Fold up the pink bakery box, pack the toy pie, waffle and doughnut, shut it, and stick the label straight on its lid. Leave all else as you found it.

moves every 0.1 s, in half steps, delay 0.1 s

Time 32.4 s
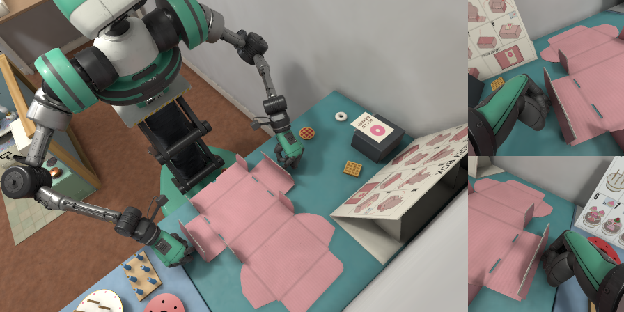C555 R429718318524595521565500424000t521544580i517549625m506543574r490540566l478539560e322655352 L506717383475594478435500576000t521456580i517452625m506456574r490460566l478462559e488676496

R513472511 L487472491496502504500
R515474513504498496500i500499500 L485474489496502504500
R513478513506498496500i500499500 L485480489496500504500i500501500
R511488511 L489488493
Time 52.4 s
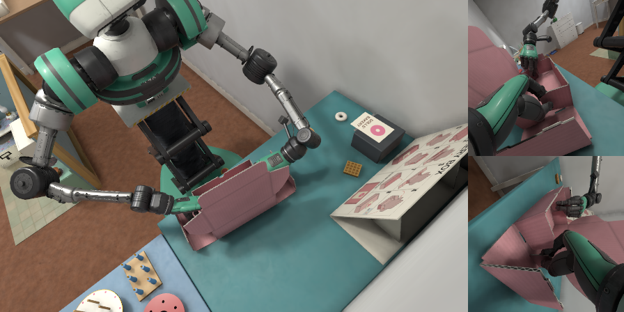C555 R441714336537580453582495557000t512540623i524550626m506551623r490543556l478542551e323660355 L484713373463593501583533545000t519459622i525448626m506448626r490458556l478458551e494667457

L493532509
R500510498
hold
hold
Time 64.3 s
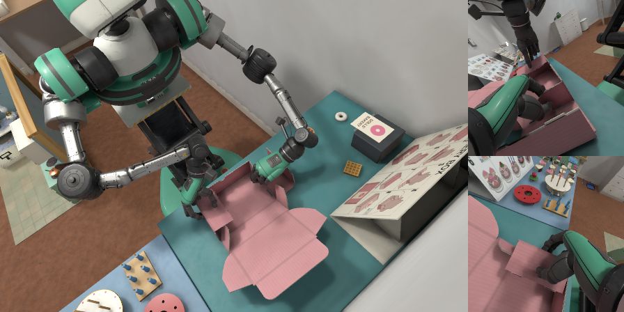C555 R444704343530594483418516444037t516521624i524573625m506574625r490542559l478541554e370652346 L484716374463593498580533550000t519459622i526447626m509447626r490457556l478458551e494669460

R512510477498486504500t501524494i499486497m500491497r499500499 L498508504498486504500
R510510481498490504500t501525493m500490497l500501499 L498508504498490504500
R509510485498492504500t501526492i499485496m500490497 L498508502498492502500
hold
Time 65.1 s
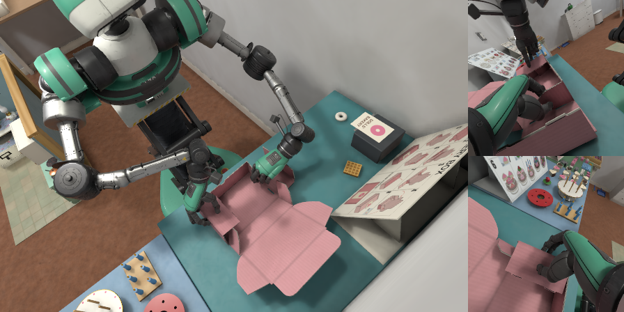C555 R447704338532594486425516435029t517526624i523570625m506572625r490543557l478541552e370650345 L483716375464593494575532558000t519459622i526447626m509447626r490457556l478458551e494670466

hold
R502510500504500498500m500489496 L498514500
R502508502509500489500t500517496i499491498m500494498r500499502l501500501 L498518500
R500508502516500481500t498495500i500504500m500505500r500499504l501497503
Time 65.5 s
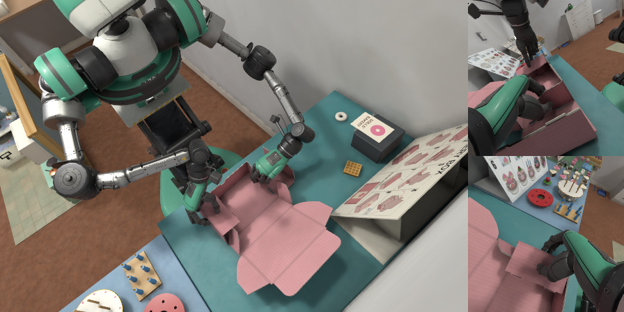C555 R447704338533593487426518436027t518529623i523570626m506572625r490543556l478541551e369650345 L483716374464593494575532558000t519459622i526447626m509447626r490457556l478458551e494670466

R498508500524498474500t497479502i500513500m500512501r500497507l501498507 L500518502498500504500
R496504496528498470500t497474502i500514500m500513501r500498508e433502493
R491500489528500470500t498477500i500512499m500510500
R489496485526498472500t499488499i500504499m500506499r500500502l500500502 L498518500
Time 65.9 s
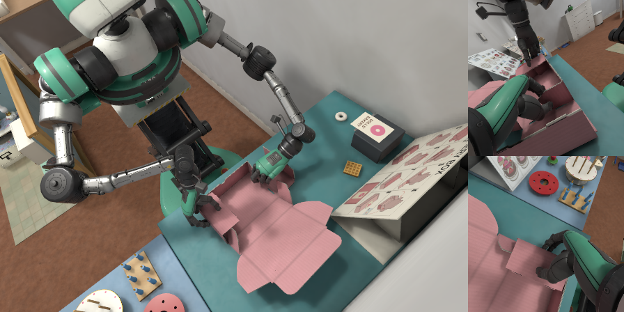C555 R447704339550586502431541440051t516516625i523581626m506582626r490540563l479539557e358651344 L483716375463593494574533558000t519458622i527447626m509447626r490457556l478458551e494670466

R487498485524496476500t500498500m500501500r500500502
R485496483522496480500t500503500i500499500m500498500
R485496483521496482500
R482498479517496487500t500503500i500498501m500499500
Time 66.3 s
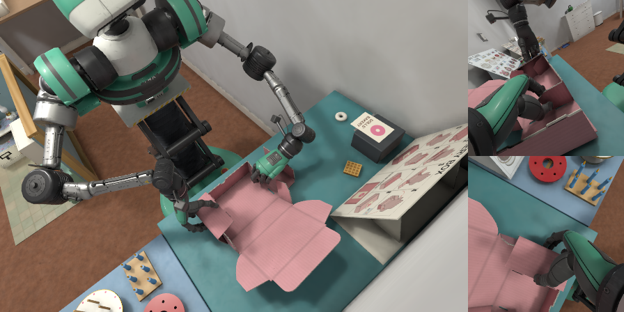C555 R445703337565574517442563449064t515506624i523585625m506587625r490540566l478539559e345651344 L483716375463593494574533558000t519458622i527447626m509447626r490457556l478458551e494670466

R478498476515494491500t500508500i500495500m500497499r500501498l501500499
R474502474512494495500t501509500m500496499r500500497l501500498
R474500472504496502500t501510500i500496500m500495500l501500497
R476470476493498513500t500507500m500496500r500500497e497474490
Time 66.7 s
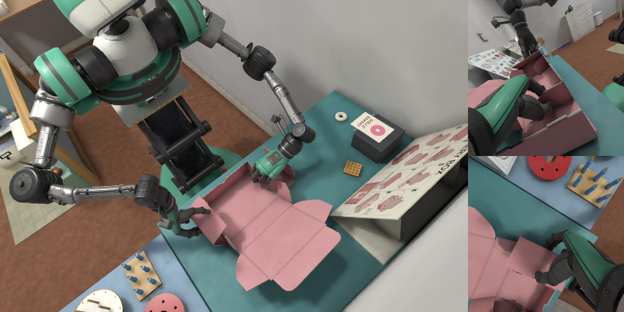C555 R440702333569567528449573454054t515513624i523581625m506584624r490540565l479539558e337650345 L483716375463593494574534558000t519459622i527447626m509447626r490457556l478458551e494670466

R485438485480500526500t499493500i500504500m500502501r500500502l500500502
R500436498471500535500t499491500r500500502l500500502
R517452511467500541500
R530472522464502545500r500500501l500500501
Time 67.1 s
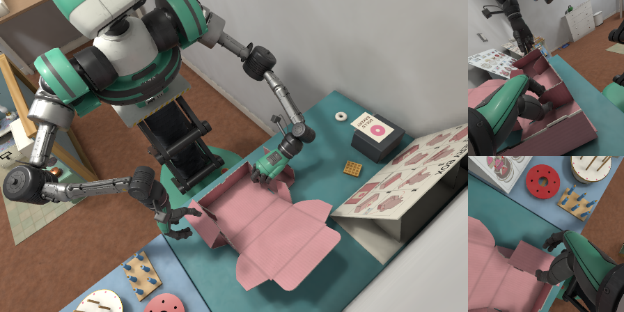C555 R436693329558579519439558446055t515512624i523583625m506583625r490540565l479539558e340644342 L483716375463593494574533558000t519459622i527447626m509447626r490457556l478458551e494671466

R536486527463502541500
R526494518476502526500
R510498505
hold
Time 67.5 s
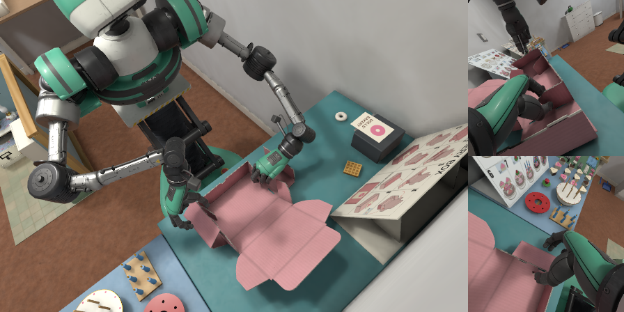C555 R441689333535594499427526437059t515509624i523584625m506584625r490540566l478539559e360643341 L484716375463593494574534558000t519458622i527447626m509447626r490457556l478458551e494671466

hold
R506526498498496504500
R507548493497494508500
R501554490497496506500e506510503
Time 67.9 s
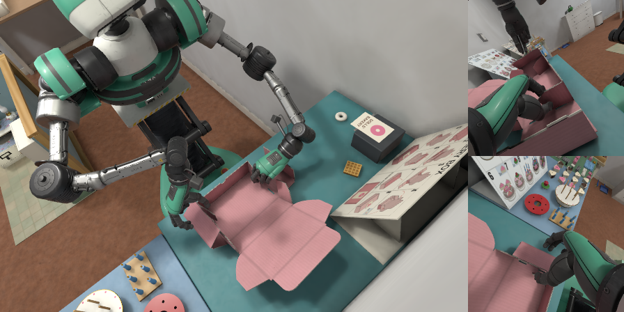C555 R441691333533594498427524436059t515509624i523584625m506584625r490540566l478539559e361643341 L483716375463593494574534558000t519458622i527447626m509447626r490457556l478458551e494671466

R491546485
R480532480
R476518476
R474512474
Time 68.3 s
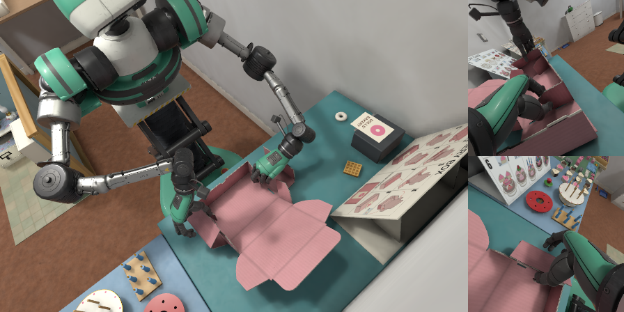C555 R439700330530595497428521434059t515509624i523584625m506584625r490540566l478539559e360645342 L483716375463593494574534558000t519458622i527447626m509447626r490457556l478458551e494671466

R472512472
R469516468
R467522467
R465528469
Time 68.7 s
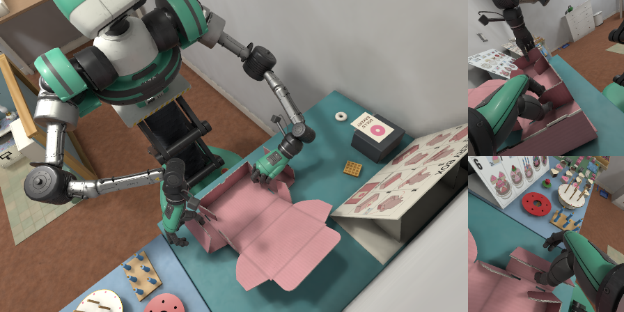C555 R433703325531595497428521434060t515509624i523584625m506584625r490540566l478539559e353646341 L483716375463593494574534558000t519458622i527447626m509447626r490457556l478458551e494671466

R469532470e472498500
R476528476
R485520483
R491510491
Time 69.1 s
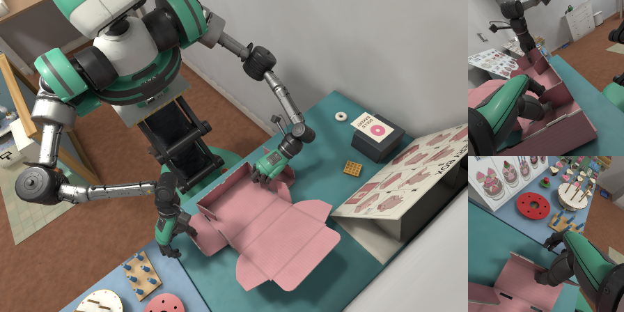C555 R426709319530595497428521434060t515509624i523584625m506584625r490540566l478539559e347646342 L483716374463593494574533558000t519459622i527447626m509447626r490457556l478458551e494671466

R500502496
R511492507t501500500
R521480516
R526458520
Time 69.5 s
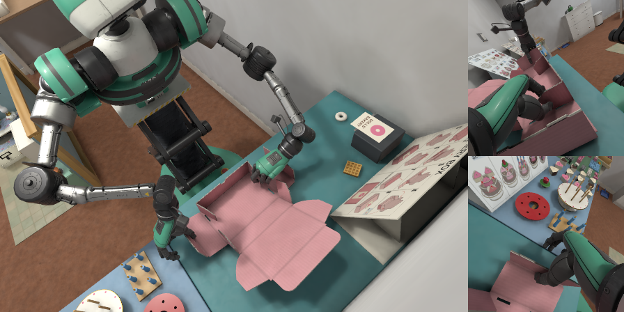C555 R426709318530595497428521434060t515509624i523584625m506584625r490540566l478539559e347646342 L483716375463593494574533558000t519459622i527447626m509447626r490457556l478458551e494671466

R526438520
R524424518
R519420514e519470492
R513448507t499500500
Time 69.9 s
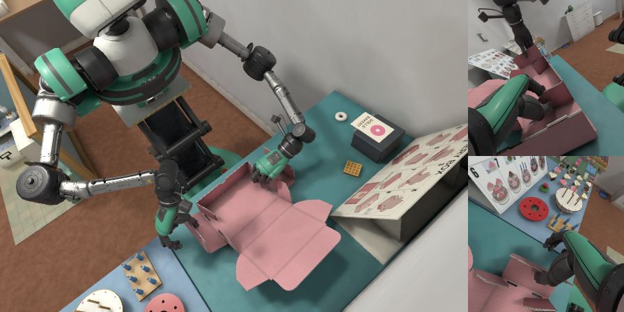C555 R431697323531595497428521434060t516509624i523584625m506584625r490540566l478539559e351643341 L483716375463593494574534558000t519458622i527447626m509447626r490457556l478458551e494671466

R506482501
hold
hold
hold
hold
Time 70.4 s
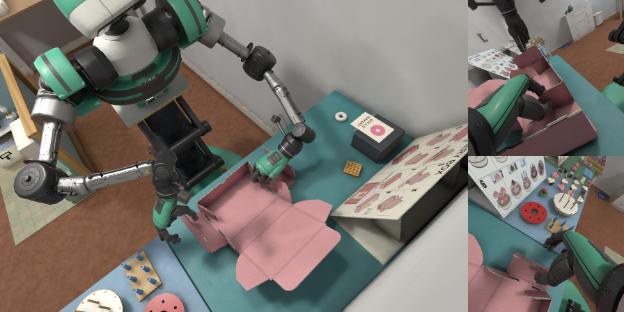C555 R432690324530595497428521434060t515509624i523584625m506584625r490540566l478539559e352640340 L483716375463593494574534558000t519458622i527447626m509447626r490457556l478458551e494670466

hold
R502502496
hold
R502502498
hold
R500500498498494500500t500503500i500497500m500497500 L498516500t500473487i492519491m496516490
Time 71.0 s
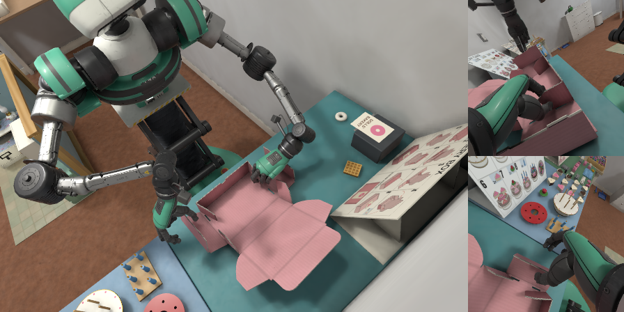C555 R432690324530595497428521434060t515509624i523584625m506584625r490540566l478539559e352640340 L483716375463593494574534558000t519458622i527447626m509447626r490457556l478458551e494670466

R500492498488464501500t500509500i500491500m500491500 L498512500t502468482i491522489m495519488
R498482496480432500500t500512500i500488500m500488500 L498508500t502467481i491523489m496520487
R496478496474416500500t500512500i500488500m500488500 L498504500500498500500
R494476497472412500500t500510500i500496500m500495500e416472509 L500500502502496498500e507494511
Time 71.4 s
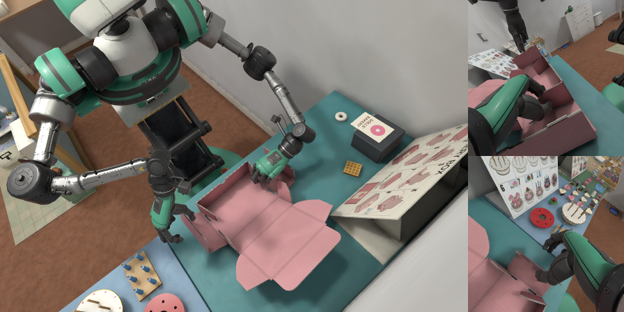C555 R432688324531595498447515416045t515516624i523576625m506576626r490540566l478539559e346639340 L483716375463593494574533558000t518458622i525447626m507447626r490457556l478458551e494671466

R494476499474412500500t500502500i500496500m500495500e411468515 L500496506500494494500
R496476498474412500500t500502500i500497500 L501492510495494490500
R498478500474412500500t500502499i500499500m500498499 L499490512491496485500
R500478498472412500500t501516496i499493498m500493497r500501498l500500499 L497490512489496483500
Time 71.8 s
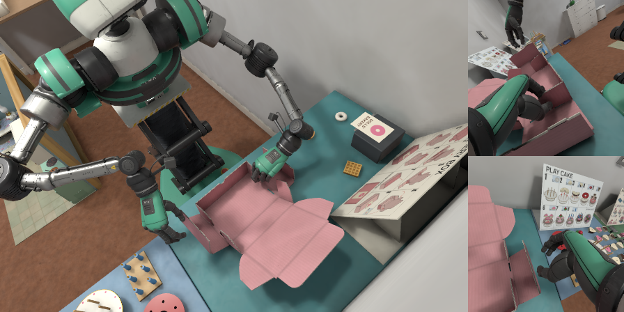C555 R431683323532595499510496401030t515523624i523569625m506568626r490540566l478539559e328633343 L484715376468594493574530560000t518458622i525447627m507447626r490457556l478458551e496670470

R504480498472412502500t501500500i500501500m500499500r500501500l500500501 L495490510487498485500
R510484497472414504500t501509498i500495499m500495499r500500499l501500499 L495492506487500489500
R520490496474418506500t500494502i501502501m500503501r500500501l501500501 L496496502492500495500
R528496498475424508500m500503501e513480491
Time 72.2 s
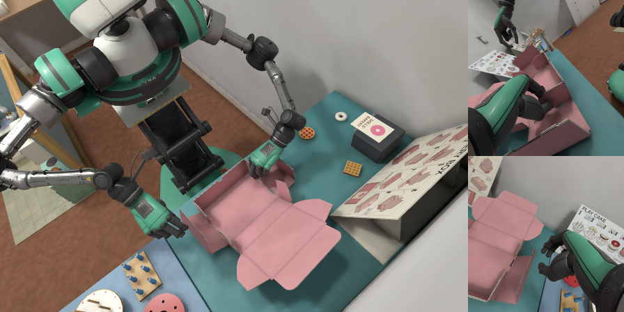C555 R432679323529596500568479430020t516530623i523567625m506565624r490541565l478539559e317630348 L483713377479596484576526559000t518458622i525447627m507448626r490457556l478458551e497669478

R544504496471424510500t499494502l500500501
R558510497465422515500
R568520498463420519500
R568526498464418521500
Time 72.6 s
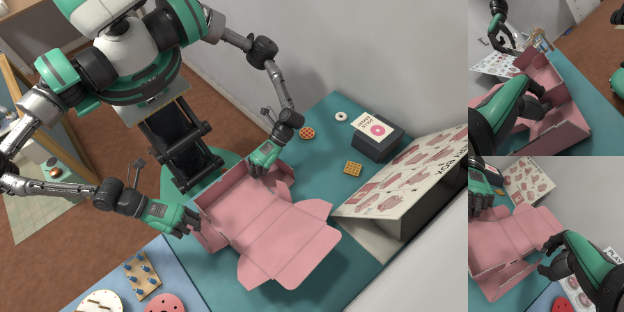C555 R440680323522597493596477483026t515526624i524567625m506568625r490540566l479539560e324627344 L483712377480596482576527559000t518458622i525447627m507448626r490457556l478458551e497669479

R562538499466422523500
R554548498470430523500 Lt502467481i492524488m498519488
R546556496476438524500e600516494
R538558495480446524500e596512500
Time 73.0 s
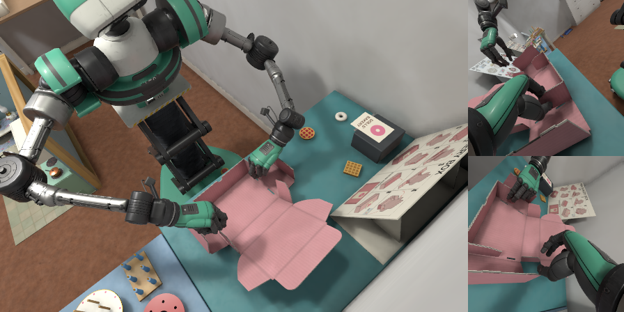C555 R453688322514597479591496542026t515526625i524567625m506568625r490540566l479539560e346630339 L483712377480596482576527559000t518458622i525447627m506448626r490457556l478458551e497669479

R524540496485464515500
R510518499495484506500
hold
R498498500
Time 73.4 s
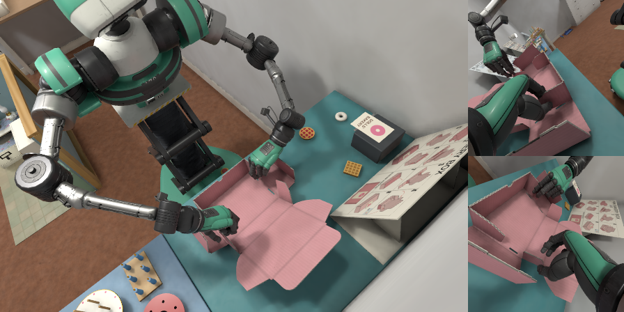C555 R459697321509596473576511565026t515526625i524567625m506568625r490540566l479539560e360633339 L483712377480596482576527559000t518458622i526447626m506447626r490457556l478458551e497669479

hold
hold
hold
R498498502
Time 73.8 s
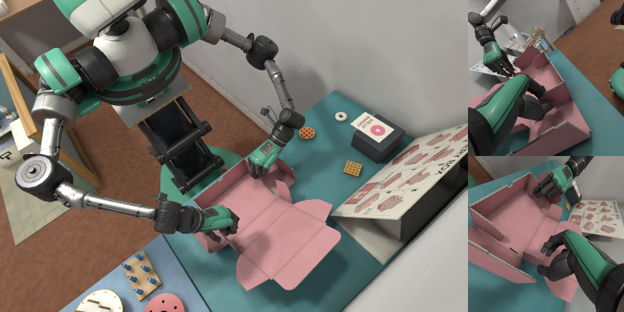C555 R459696321509596473575511565026t515526625i524567625m506568625r490540566l479539560e360633339 L483712377480596482576527559000t518458622i526447626m506447626r490457556l478458551e497669479

Lt501467481
hold
hold
R502524498t500506500i500497500m500496500 L502504500502500496500t500469483m499518489
R502548496498502500500t500507500i500496500m500495500 L502506500505500494500t500471485i492522489m499516490
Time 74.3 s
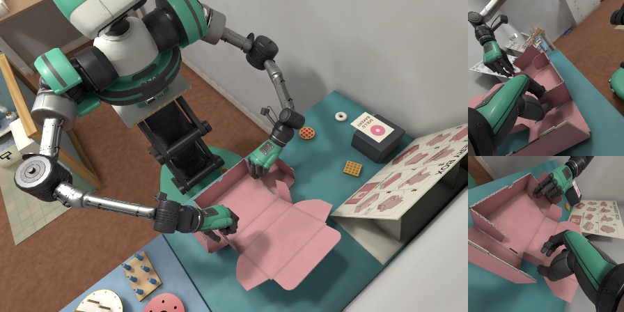C555 R459696321509596473576511565026t515526625i524567625m506568625r490540566l479539560e360632339 L483712377480596482576527559000t518458622i526447626m506447626r490457556l478458551e497669479

R504552496i500496500m500495500 L502508500t499473486i493521490m499515491
R503538494t500506500i500496500m500495500 L502508500502502498500t499475488m499514492
R504520498t500505500i500496500m500495500 Li494520490m499513492
R502506500t500505500i500496500m500495500 L500506502t498477489i495520491m498512493
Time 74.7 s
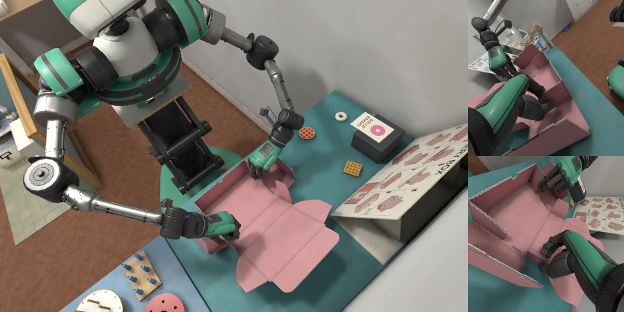C555 R459706320508596472576512564014t515533625i524563625m506562625r490540566l479539560e362637340 L484713377483597485577523559000t517458622i524447626m507448626r490457556l478458551e497669478

Rt500505500i500496500m500495500 Lm497511494
Rt500505500i500496500m500495500
Rt500506500i500496500m500495500 Lt498478490
Rt500502499i500495500m500495499
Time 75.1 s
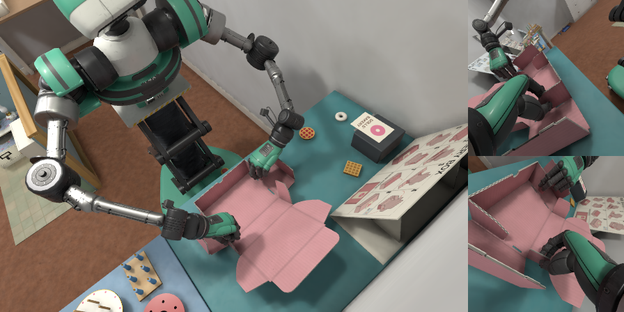C555 R459706320509596472576512564003t515539625i524558625m506556626r490540566l479539560e362637340 L484713377483597485577523559000t517458622i524447627m507447626r490457556l478458551e497669477

Rt500501499i500495500m500500499
Rm500500499
Rt501514495i499497498m500494497r500500499l500500499
R500500500t502525490i497493496m499489495r500500497l500500497
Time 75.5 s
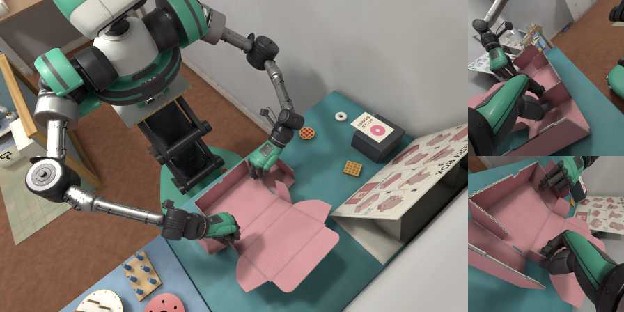C555 R459706320509596472576512564001t515538625i524554626m506555625r490540566l479539560e362637340 L484713377483597485577523559000t517458622i524447626m508447626r490457556l478458551e497669477

R498500500t503531486i497489494m499486493l501500497 Li495519492
R490502505498500498500t503527488r500500497
R481506512496500496500t503525489i498489495m499487493r500500497l501501497
R477508518491500493500i497489496
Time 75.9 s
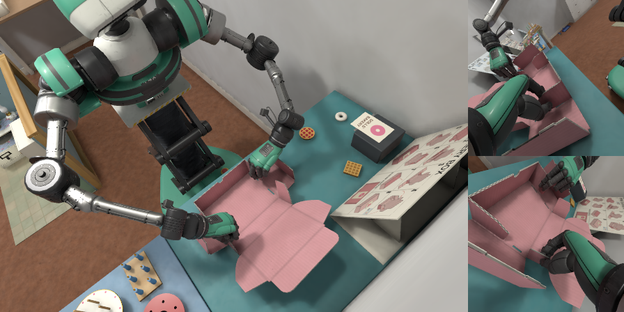C555 R459707320509595471576512564000t515542624i524554625m508554625r490540563l479539557e361637340 L484713377483597485577523559000t517458622i524447627m508447626r490457556l478458551e497669477

R478510522487500489500t502525489i497490496m496488494r500500497e453492496
R478516524487500489500t502524489r500500497l500500498
R478520524487500489500
R476524522487500489500t504524490m501489495r500501497l500500498
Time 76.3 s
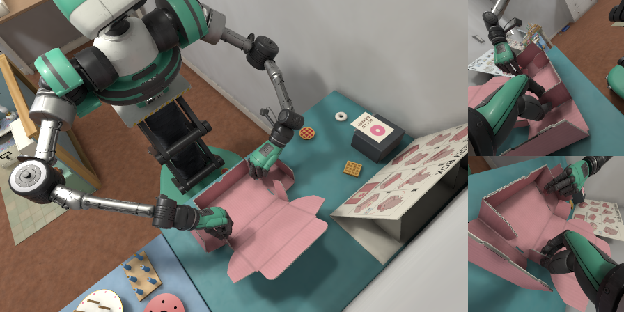C555 R455707324517591463577511562000t514541624i523554625m504553625r490540560l479540554e351636339 L484713377483597485577522559000t517459622i523447627m508447626r490457556l478458551e497669477

R476528522487500489500
R478532520487500491500
R480534520487500491500t505524490r499501499l500501499
R481538516489500493500
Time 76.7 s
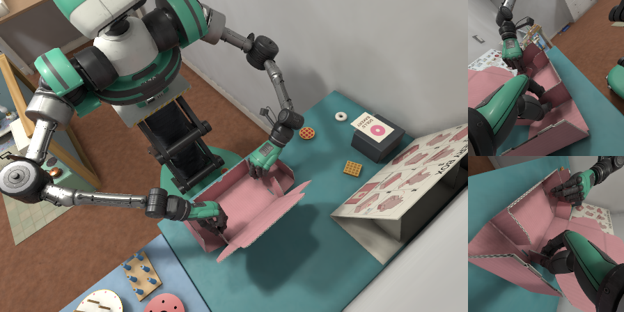C555 R451708328526585454578510561000t514541624i523554625m507553624r490541557l479540552e343636340 L484713378483597485577522559000t517459622i523447627m508447626r490457556l478458551e497669477

R483536513494500495500
R490528505r500501499l500501499
R496520498
R500514494500500502500
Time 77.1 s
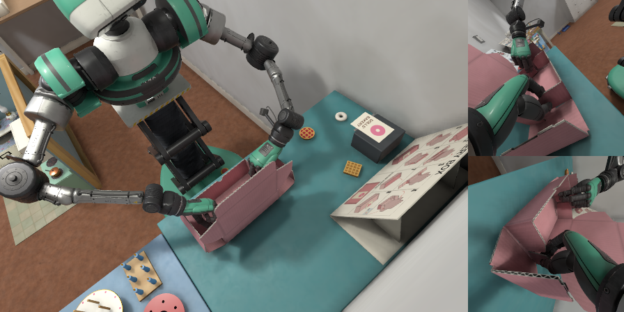C555 R448712332531580449579509561000t514541624i523554625m507553624r490542556l478541551e338639341 L484713378483597485577522559000t517459622i523447627m508447626r490457556l478458551e497669477

hold
L502506500502498502500t499475488m498512493
L506506500507490509500t500473487i495520491m497513493
L510504501512482519500t500473486m497513492
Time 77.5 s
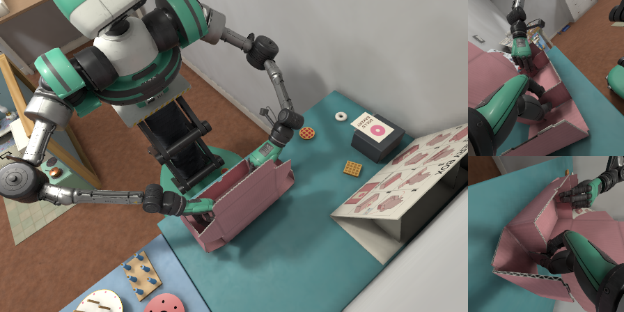C555 R448712332531580448578509561000t514541624i523554625m507553624r490543556l478542551e338639341 L484713378483597485577522560000t517459622i523447627m508447626r490457556l478458551e497669477

L512506499514484523500m498514492
L512508497516490523500m502515491
L510510495516494519500
L505512494513498513500
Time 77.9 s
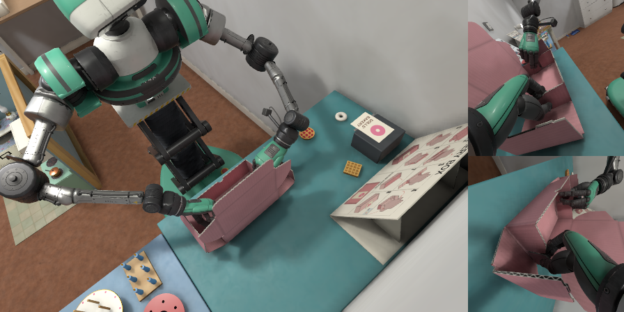C555 R448712332531580448578509561000t514541625i523554625m507553624r490543556l478542551e338639341 L485714378470595493567526570000t516459623i526447626m502448625r490457556l478458551e497669476

L504512496509500509500
L502516498
L500518498504504504500
L498518496502508504500i492521490m501514492
